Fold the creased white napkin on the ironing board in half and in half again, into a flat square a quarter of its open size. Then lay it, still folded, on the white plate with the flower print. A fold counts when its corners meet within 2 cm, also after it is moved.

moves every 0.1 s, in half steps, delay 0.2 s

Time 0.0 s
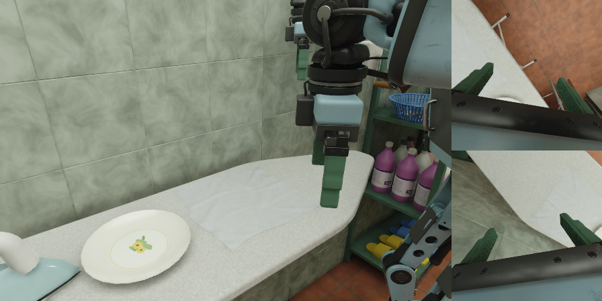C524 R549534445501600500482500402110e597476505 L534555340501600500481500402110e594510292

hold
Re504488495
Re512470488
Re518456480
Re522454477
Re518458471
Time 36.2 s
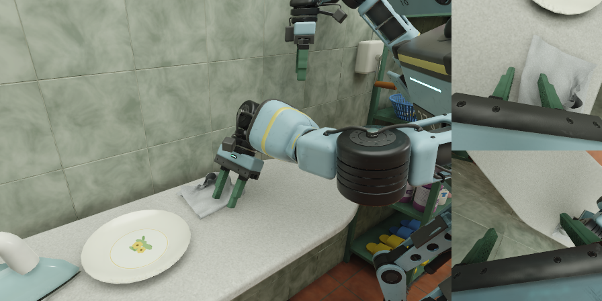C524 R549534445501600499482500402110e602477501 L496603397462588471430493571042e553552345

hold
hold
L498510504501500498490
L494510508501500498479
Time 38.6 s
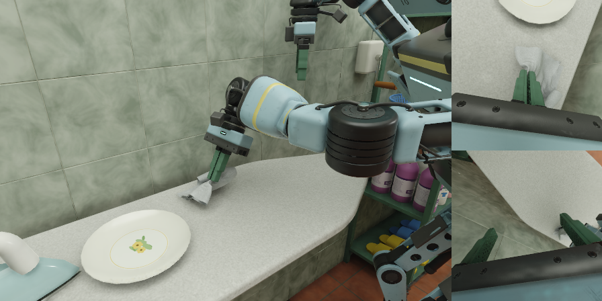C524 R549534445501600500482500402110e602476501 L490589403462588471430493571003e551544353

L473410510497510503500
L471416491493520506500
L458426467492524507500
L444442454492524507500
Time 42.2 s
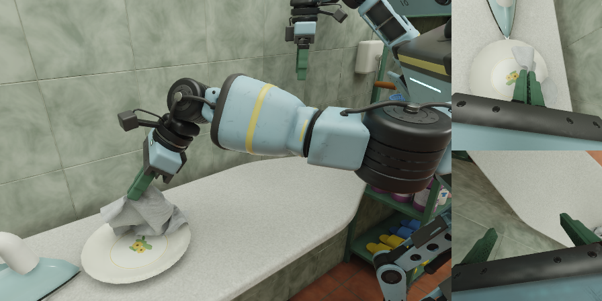C524 R549534445501600499482500402110e602477501 L454578363441581499475483595003e556541330

L509556460527504495500
L507558470527504495500
L506554478522504495500
L504546486512502497500
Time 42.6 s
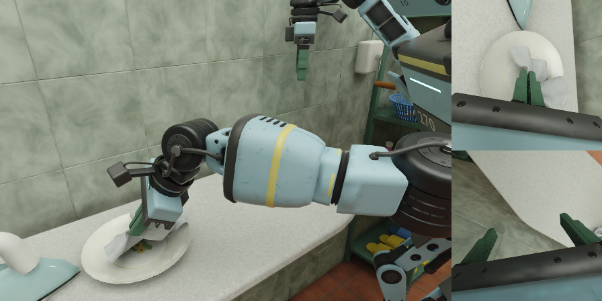C524 R549534445501600499482500402110e602477501 L456590354444581517476465590003e561548321

L502534492504502500506
L500518500
L500506504500500500511
L498498508
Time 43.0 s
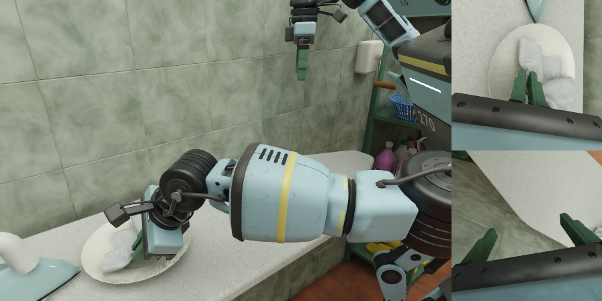C524 R549534445501600499482500402110e602477501 L457597352446581523477460589007e562552321

L498496504
L503488488
L506480472500500500506
L509470462e514482474
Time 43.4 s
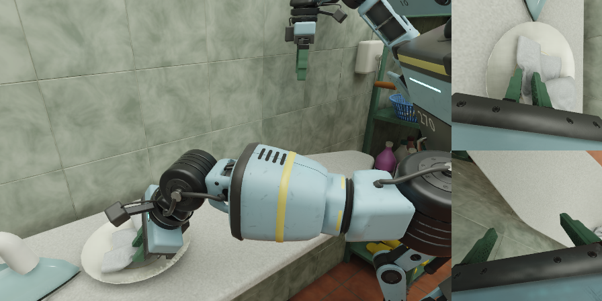C524 R549534445501600499482500402110e602477501 L457596352446581523477460589018e562552320

L511462461500500500510e513476473
L512444455496500498500
L513430449490500498506
L513424449488500497500
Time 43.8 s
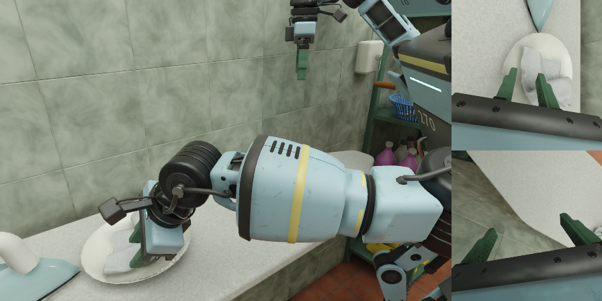C524 R549534445501600499482500402110e602476501 L459588343446581522477460589034e565547315

L514426451490500498500
L512438459493500497500
L507456470495500497500
L502478486
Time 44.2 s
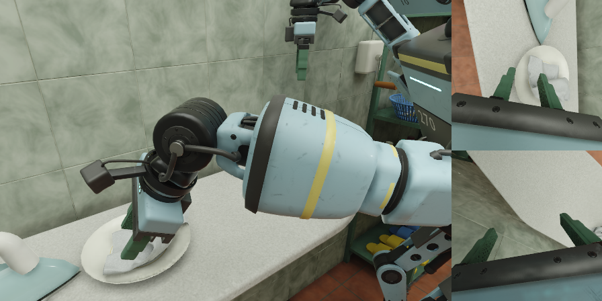C524 R549534445501600500482500402110e602476501 L462572333447584516476468592040e566540312

L500494496498500499500
hold
hold
L507500543492492498520
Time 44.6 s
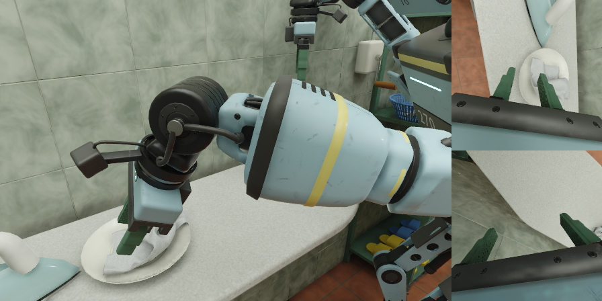C524 R549534445501600500482500402110e602476501 L462569331448584515476469592040e566538312

L515500586484484497540
L519502608481482498500e476488533
L518506603481482498540e474486543
L517508601481482498500
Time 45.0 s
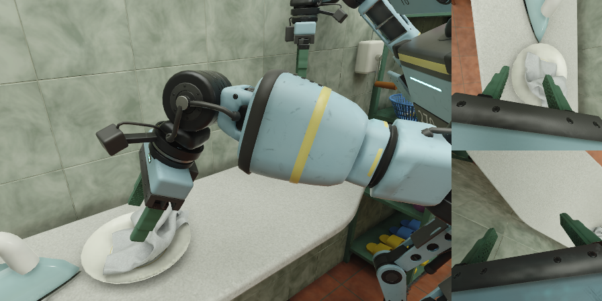C524 R549534445501600499482500402110e602477501 L465570345449586502467478592074e563537315

L517512601482482496500
L519516601482482496500
L518518599482482496500
L516516580484484497500
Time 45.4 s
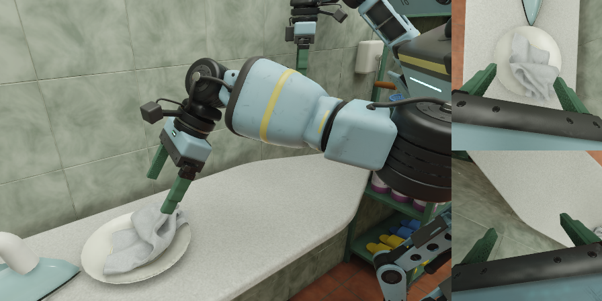C524 R549534445501600500482500402110e602477501 L469572367452586483455492589100e556536330

L512514556488490497500
L505508527
L501504507500498500500
hold
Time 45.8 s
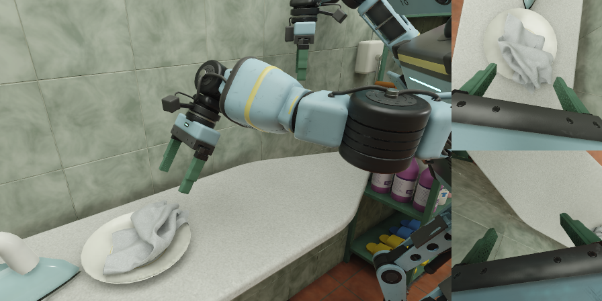C524 R549534445501600499482500402110e602477501 L471575380455585472448500585100e552536343

L500500500500500500500
L497502497
L475518478502500496500
L451536458503500495500
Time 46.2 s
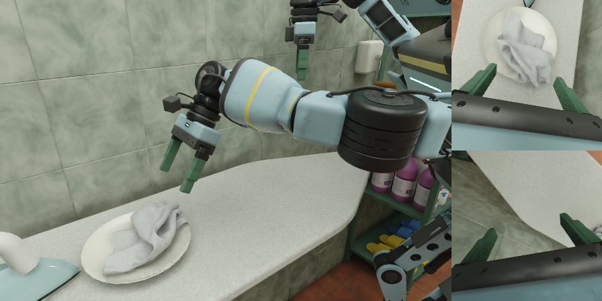C524 R549534445501600499482500402110e602477501 L470575379455585472448500585100e552536343

L440546448503500493500
L442542449505500494500
L455534459504502495500
L467524472
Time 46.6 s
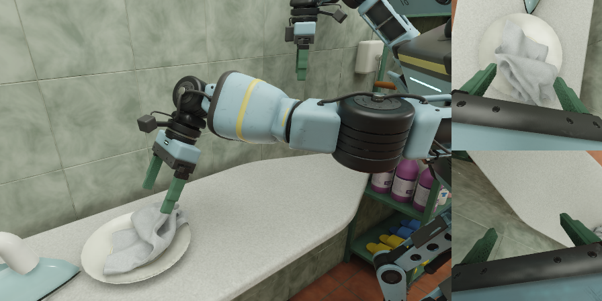C524 R549534445501600500482500402110e602477501 L459583369459588474447500585100e551539350

L481512485500500500500
hold
hold
hold
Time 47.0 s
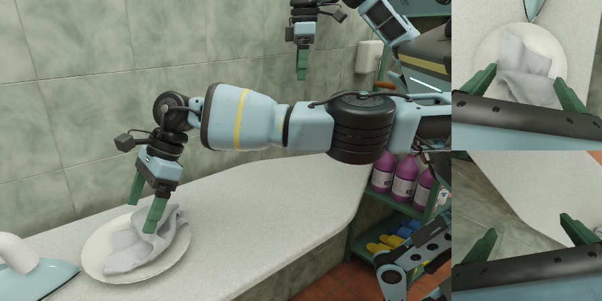C524 R549534445501600500482500402110e602477501 L455587365460588475447500585100e551540357

L493508472488500508470
L484518444475498515460
L482522430471496520460
L484518435472496518464
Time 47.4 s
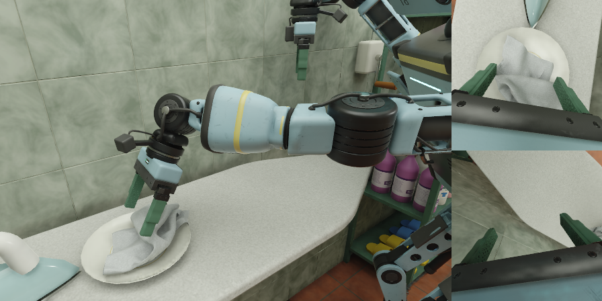C524 R549534445501600499482500402110e602477501 L453588360456583467447505585086e551542353

L488514446475498515500
L491514463482498511500
L494526480
L498538495e500512509
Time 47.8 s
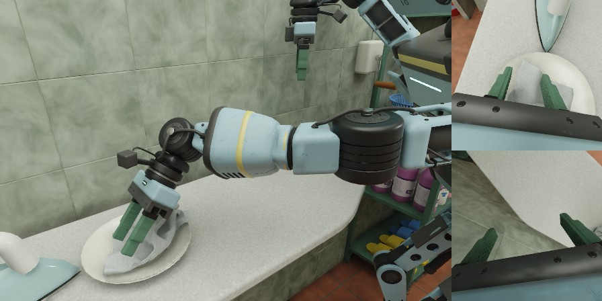C524 R549534445501600499482500402110e602477501 L451592348448571452444514582050e552546349

L500536500
L500526500
L502514501
L502506501
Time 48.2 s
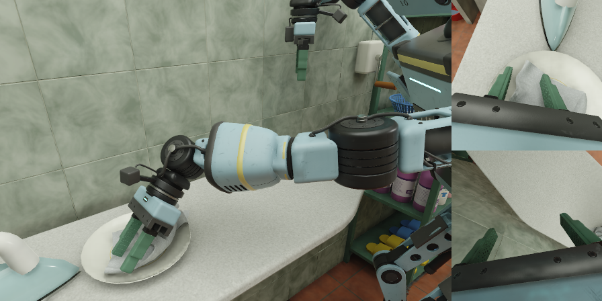C524 R549534445501600499482500402110e602477501 L450599347448570452444514581050e552548351

L500502500
hold
hold
L497502505500500500488
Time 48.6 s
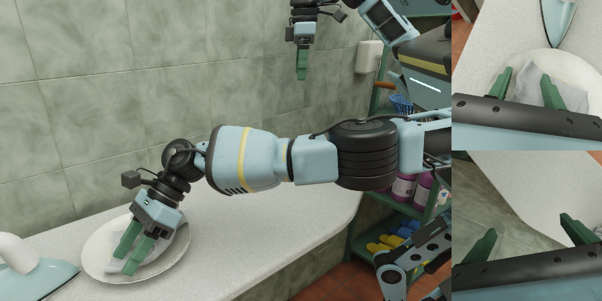C524 R549534445501600499482500402110e602477501 L450600347448570452444514581050e552549351

L497502512500500500475
L495504515
L495502515500500500490
L497502516500500500490
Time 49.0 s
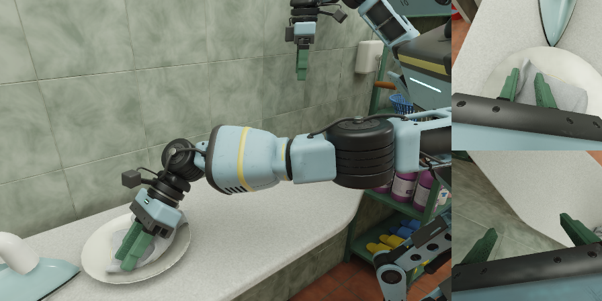C524 R549534445501600499482500402110e602477501 L450600349448570451444514581025e552549354

L496502514500500500491
L496502514500500500493
L496502514
hold
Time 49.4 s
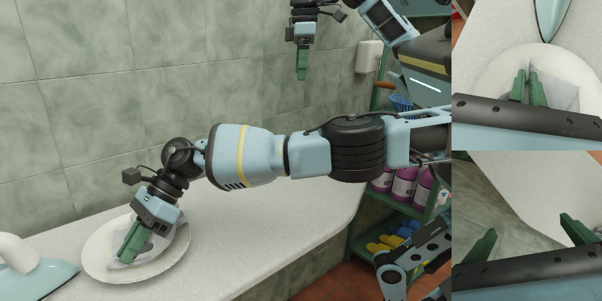C524 R549534445501600500482500402110e602477501 L449601352448570452444514581006e551550360

L500498504
L502482501
L505464504
L513448510
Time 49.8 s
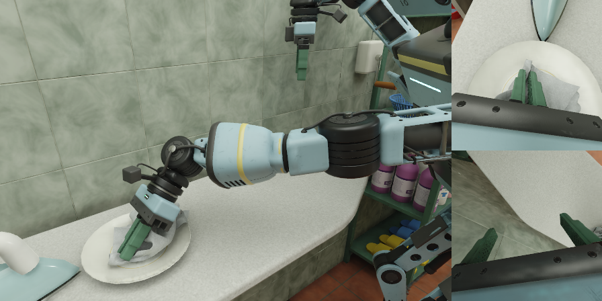C524 R549534445501600500482500402110e602477501 L449599354448570451444514581006e551549361

L517446515
L511464509
L505488504500500500495
hold
